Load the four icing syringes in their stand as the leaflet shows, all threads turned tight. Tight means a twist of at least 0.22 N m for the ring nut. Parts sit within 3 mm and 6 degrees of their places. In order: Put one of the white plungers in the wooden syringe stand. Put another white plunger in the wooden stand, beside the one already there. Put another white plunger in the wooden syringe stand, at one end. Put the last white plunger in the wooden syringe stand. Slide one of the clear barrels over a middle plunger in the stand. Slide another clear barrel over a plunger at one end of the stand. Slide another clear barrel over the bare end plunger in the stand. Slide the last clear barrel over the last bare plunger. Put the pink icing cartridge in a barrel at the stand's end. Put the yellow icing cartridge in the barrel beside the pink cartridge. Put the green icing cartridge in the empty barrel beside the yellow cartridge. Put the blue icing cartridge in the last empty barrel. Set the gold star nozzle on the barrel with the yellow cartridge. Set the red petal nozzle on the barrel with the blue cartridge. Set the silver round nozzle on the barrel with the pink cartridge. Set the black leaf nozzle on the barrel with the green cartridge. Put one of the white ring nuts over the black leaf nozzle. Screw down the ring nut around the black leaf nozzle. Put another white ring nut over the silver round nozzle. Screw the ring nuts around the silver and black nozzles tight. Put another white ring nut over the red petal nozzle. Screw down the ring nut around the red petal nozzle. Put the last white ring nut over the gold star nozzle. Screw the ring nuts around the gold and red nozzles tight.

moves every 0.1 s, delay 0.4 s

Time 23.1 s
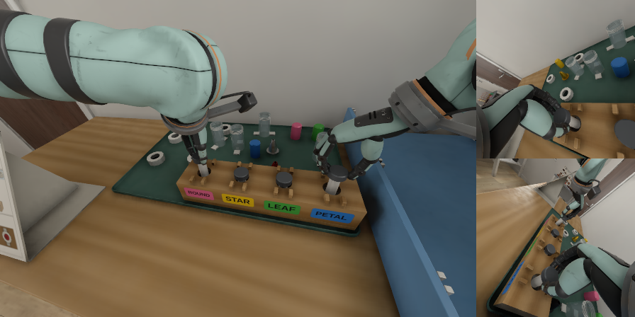C540 R538558305500600500412500548026t513520605i518559606m503558605e611545253 L474558322500600500552500415026t513480605i518440605m504441605e414501286 E514521

R500494499t500498500i500503500m500503500 L500495499t500502500i500497500m500497500
R500485499t500497500i500503500m500504500 L500487499t500503500i500497500m500496500
R502480508500504500500t500495500i500505500m500505500 L505483507500503500500t500505500i500496500m500495500
R507481524500512500500t500491500i500508500m500509500 L514483520500507500500t500509500i500492500m500491500
R511487538500519500500 L522488531500511500500i500494500m500493500
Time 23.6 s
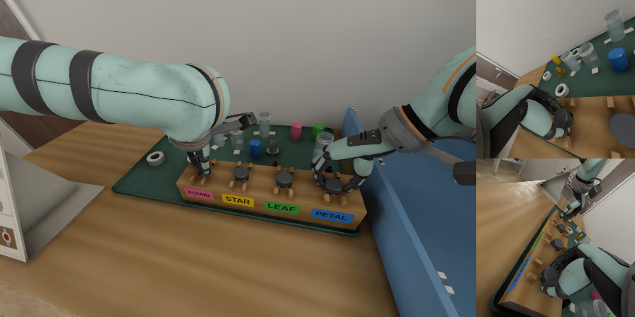C540 R538563304500600500412500548030t513518605i518561606m503560605e611547253 L474562322500600500552500415029t513481605i518439606m504440605e414502286 E514521

R513494547500524500500 L526494538500513500500
R514498551500527500500 L528498540501514500500
R515499551501527499500 L528499540502515499500
R513500546502525499500 L528499540501515499500
R510503538502521499500 L528499540501514499500
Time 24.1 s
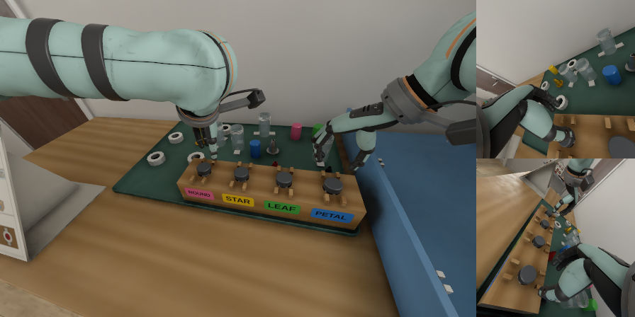C540 R541555317500600499424500565047t513510605i518569606m503569605e607541257 L481555332500600499542499409047t513490605i518431606m503431605e420505291 E514521

R507507526502515500500 L529499541502514499500
R504508513502508500500 L529499541502515499500
R502506504 L529498540502515499500
L529498540502515499500
L526501536502513499500
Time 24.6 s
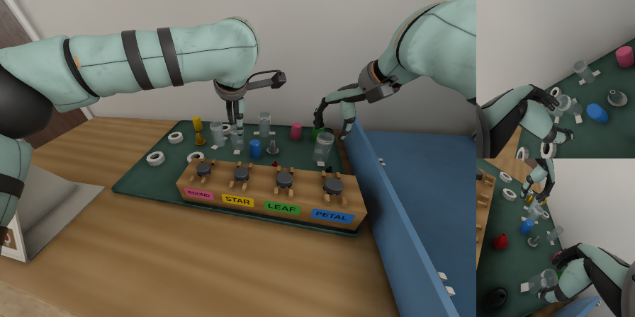C540 R548557341500600499459501591049t513508605i518570606m503570605e598539264 L497555354499600499516499401048t513491605i518430606m503430605e435515299 E514521

L521506530502510499500
L513509520502507499500
L506508508502504500500
L501505501
hold
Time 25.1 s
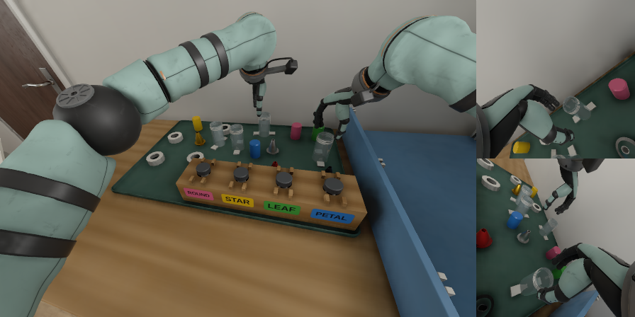C540 R549559344500600500463500593049t513508605i518570606m503570605e597540264 L512556376500600498490498400048t513491605i518430606m503430605e459526301 E514521

hold
hold
hold
L497507496
L497515495t500496500i500502500m500503500
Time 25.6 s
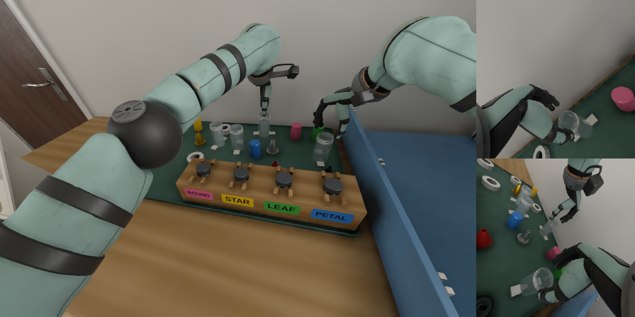C540 R549559344500600501463499593049t513508605i518570606m503570605e597540264 L515559381500600500485500401048t513491605i518430606m503430605e465529300 E514521

L497517495t500494500i500504500m500505500
L498514497m500505500
L499507497t500496500i500505500m500505500
Lt500496500i500505500m500505500
Lt500492498i500506499m500503499
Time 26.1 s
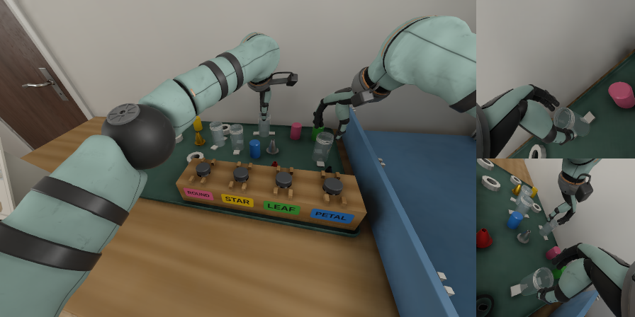C540 R549559344500600500463499593049t513508605i518570606m503570605e597540264 L514565380500600500485500401044t513489605i518432606m504432605e460531302 E514521

L498497498t501479495i499513497m500506498
L498491497500501499500t502472491i499518495m500509497
L499483493500503499500t502476493i499516496m500508498
L499475481500511500500t502478494m500508498
L500469469500519500500t502481495i500514497m501507499
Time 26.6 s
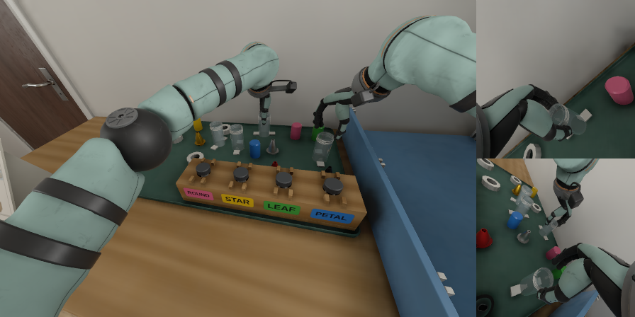C540 R549559344500600501463499593049t513508605i518570606m503570605e597540264 L514567380500600500485500401033t513483604i518437605m503438605e459532302 E514521

L499468462500525500500t501486497i500510498m501505499e467486501
L499471459500528500500t501488497i500509498m501504499
L500479457499529500500t501492499i499507499m500503500
L501486456499530500500t501494499i499505499m500502499
L501489456499531500500
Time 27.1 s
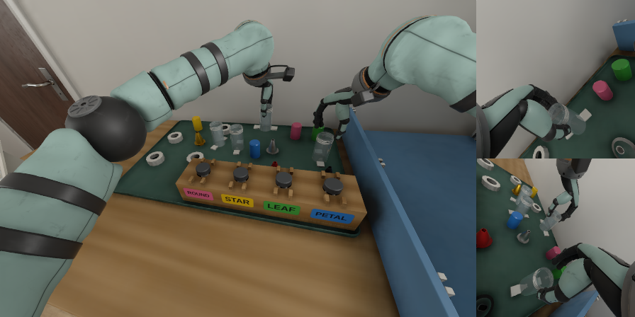C540 R549559344500600501463499593049t513508605i518570606m503570605e598540264 L515553367500600501455501410032t513483604i518437605m504438605e447525303 E514521

L500489456499531500500m500502499
L500489456499530500500t500490498i500506499
L501489456499530500500t500487498i500509499m500504500
L501489456498530500500t500485497i500510498m500504499
L501490456498531500500m500505499
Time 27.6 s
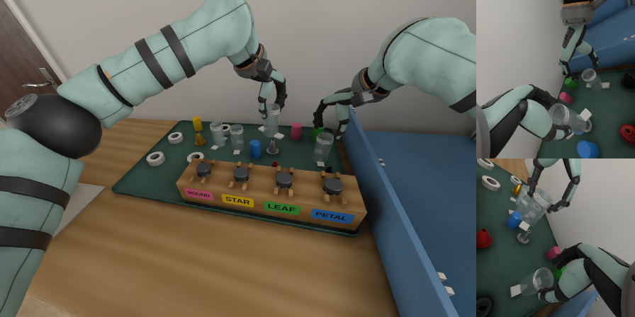C540 R549559344500600500463500593049t513508605i518570606m503570605e598540264 L515546346500600501417501444034t513484604i517437605m503438605e432525303 E514521

L501493456499530500500t501487498i499509499
L501497457499529500500t501489498i499508499m501503499
L501503464499525501500t501490498i499507499
L501507472499519501500t501491499i500506499
L501508483499512500500t501493499i500505499m500502500
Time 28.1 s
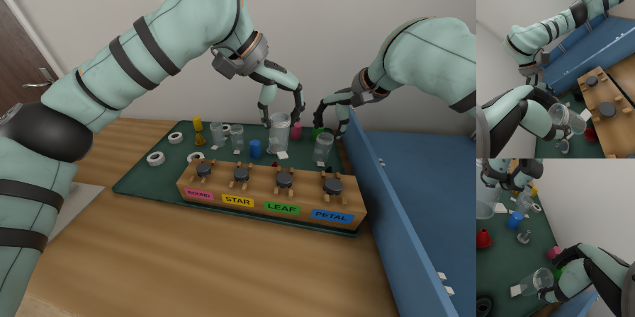C540 R549559344500600500463499593049t513508605i518570606m503570605e598540265 L516542322501600501400501496033t512483604i518438605m503439605e429528303 E514521

L500507493t501494499
L499504497t501495499i500503499m500501500
Lt501496499
Lt500495499
Lt500492499i499506499m500502499
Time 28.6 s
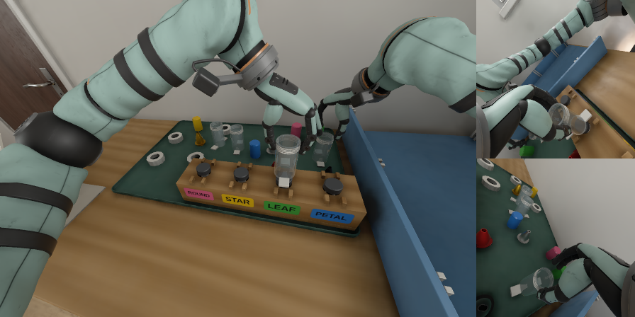C540 R549559344500600500463500593049t513508605i518570606m503570605e597540265 L516545310500600501403500526034t513484605i518437606m503438605e430532304 E514521

L500499499500501500500t500488498i499508499m500504499
L501499500500502500500t501487498
L502500501500503500500
L501503500t501489498
L500505499t501490498i500507499
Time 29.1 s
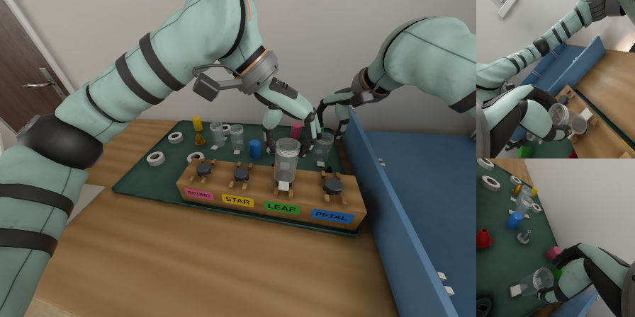C540 R549559344500600501463499593049t513508605i518570606m503570605e598540265 L516546310500600500404500526033t513484604i518437605m503438605e429532304 E514521

L500506499t500492499m500503499
L500506499t500494499i500505499m500502499
L499506499t500498500i500502500m500501500
L499505499t500500499i500499500m500499500
L500503499t500501500i500498500m500498500
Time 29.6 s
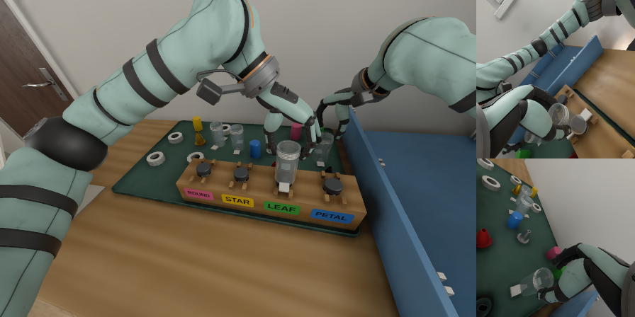C540 R549559344500600500463499593049t513508605i518570606m503570605e598540265 L517549311500600500404500529033t513483604i518437605m503438605e430534305 E514521

L500499499t500501500i500498500m500498500
L500490498t500502500i500497500m500497500
L499481500500499500500t500502500m500497500
L494473506500494500500t500506500i500495500m500494500
L489472514500488500500
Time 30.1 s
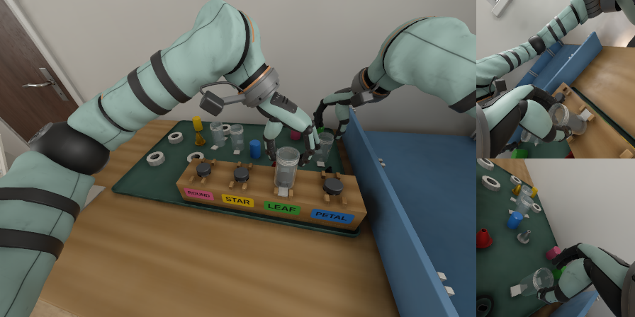C540 R549559344500600500463499593049t513508605i518570606m503570605e598540265 L517551311500600500404500529037t513485604i518435605m503437605e430536305 E514521

L482485524500479500500
L476500533500472500500e477494494
L474507537500469500500
L474509537501468500500
L474510536501468500500
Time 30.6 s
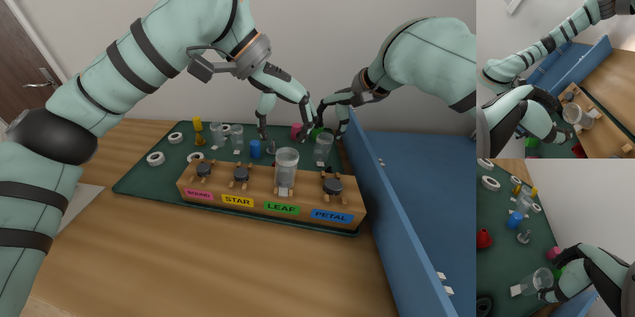C540 R549559344500600501463499593049t513508605i518570606m503570605e597540265 L512541317500600500401500510048t513491604i518430606m503431605e426529303 E514521

L474509537501468500500
L474509537501468500500
L474509537501469501500
L475509537501469501500
L475510537501468500500
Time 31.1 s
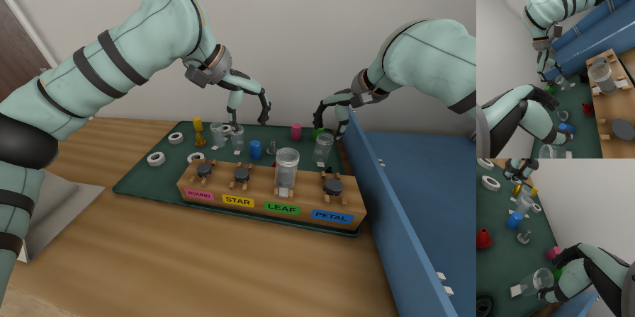C540 R549560344500600500463499593049t513508605i518570606m503570605e598540265 L497547341501600499415500447049t513491604i518430606m503430605e415528299 E514521

L475510536501468500500
L475510535501469501500
L479511530501473501500
L484513523501480501500
L491512513501488500500
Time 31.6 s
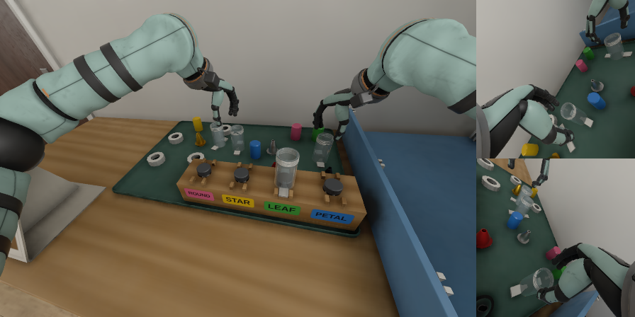C540 R549560344500600500463500593049t513508605i518570606m503570605e598540265 L484553359501600499454500411049t513491604i518430606m503430605e413527299 E514521

L497509504501495500500
hold
L500500499
hold
hold
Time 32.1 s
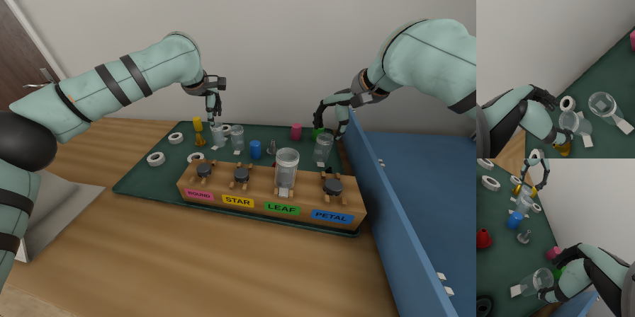C540 R549560344500600500463500593049t513508605i518570606m503570605e598540264 L477559370501600500485500401049t513491604i518430606m503430605e416528300 E514521

R500507498 L500506498
R501514498t500504500i500498500m500497500 L500514498t500496500i500502500m500503500
R502515499t500506500i500496500m500495500 L500516498t500494500i500505500m500505500
R501512499i500496500 L500513498t500494500
R500507499t500505500i500495500m500495500 L499507499t500495500i500505500m500505500
Rt500504500i500495500m500495500 Lt500496500i500505500m500505500
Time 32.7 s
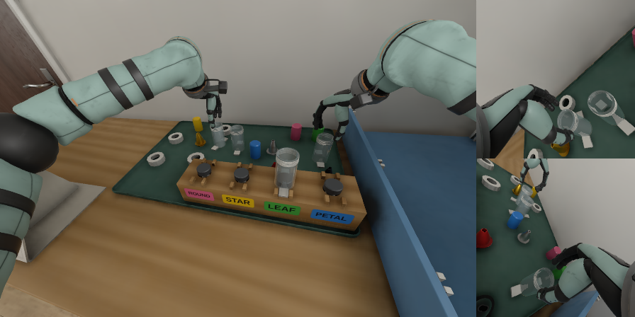C540 R549562344500600501463499593049t513508605i518570606m503570605e598542264 L477562371500600500485500401049t513491604i518430606m503430605e415530300 E514521

Rt500502500i500498500m500499500 Li500503500m500501500
R500497498t501515497i500490498m500496499 L500496498t501485497i499510498m501504499
R500491497t502527492i500482496m500492498 L500490496500499500500t502472492i499517496m501508498
R499483495t503530490i499479494m501490497 L500481493t503471490i499519494m501509497
R497471488t502524492i499482495m501493498 L499472480500497500500t502475492i499519495m500510497
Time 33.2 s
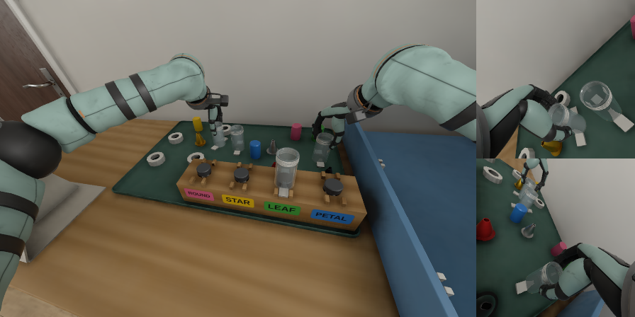C540 R550567344500600501463499593036t513515605i518564606m503563605e599544264 L477567371500600500485500401036t513485605i518436606m503437605e414532300 E514521

R494462479t502521494i499484496m501492498 L498467466500494500500t502479494i499516496m500509497
R491461470t501517496i499487497m500494499e501489498 L498466457500492500500t502483496i500513498m500507499e491475488
R490465465499500500500t501513497i499490498m500495499e506481491 L498468454499492501500t501487497i500510498m500505499
R489471461t501509499i499492499m500497500 L498470454499492501500t501491499i500508499m501503500
R488476458t500507499i500494499 L498473453499491500500t500493499i499506499
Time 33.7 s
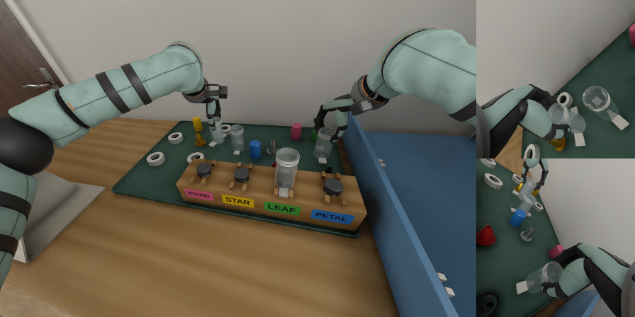C540 R549558340500600501463499593032t513518604i518563605m503562605e600537262 L476559364500600500488500401032t513482604i518438605m503438605e411525297 E514521

R487484455t500505499i500495499m500498499 L498480450499491500500t501495499i499505499m500502499
R487492454t500505499i500496499m500499499 L497489448499491500500t501495499i500503499
R489501460499500500500t500504500i499497500 L498498454499492501500t501496500m500501500
R492507470t501507499i499496499 L498505464499493501500t501493499i500504500
R495509483t501512498i499493499m501497500 L499508479t501488498i499507499m500503500
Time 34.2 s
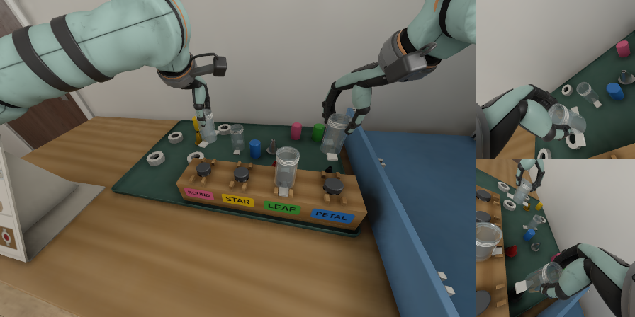C540 R543542320500600501464499593033t513516605i518563605m503561605e605527255 L475543340501600501504501400033t513484605i518438605m504438605e406512289 E514521

R498507493t501514497i500491498 L500508491498498500500t501485497i499510499m500505499
R499503498 L500504497t501487497i499509498
Rt501512498 L500500498t500489498
Rt501510498i499492499 Lt500491499i500507499m501503499
Ri499493499m500497499 Lt500492499i500505499
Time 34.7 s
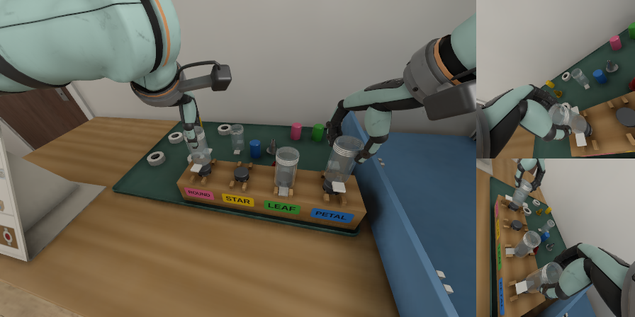C540 R538545305500600500464500593033t513517604i518563605m503561605e609525250 L474545322500600500516500401033t513483604i518438605m503438606e404508285 E514521

R500499499t501509499 Lt500493499m500502499
Rt501508499i499494499 L499500499t500494499i500504499
L499502500500499500500
Rm500498499 L499503500
Ri500494499 L499505499501499500500t501491498i499505499
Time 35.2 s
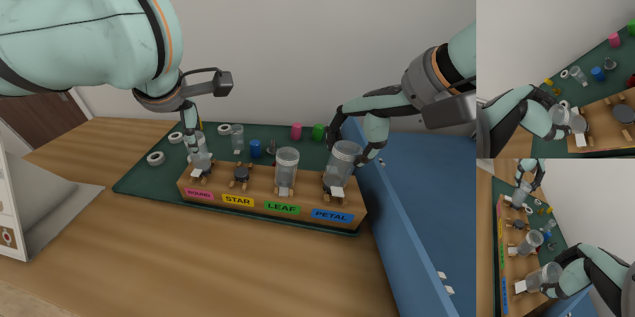C540 R538546305500600500464500593033t513517604i518563605m504561605e609525250 L474546321500600500516500401033t513484605i518438605m503439605e404508285 E514521

L500506498t501489498i499506499m501503499
L500506498t501491499i500505500m500502500
L500506499t500498500i500502500m500501500
Rt500509498 L500505499t500501500i501500500m499500500
L500503499t500502500i500499500m500499500
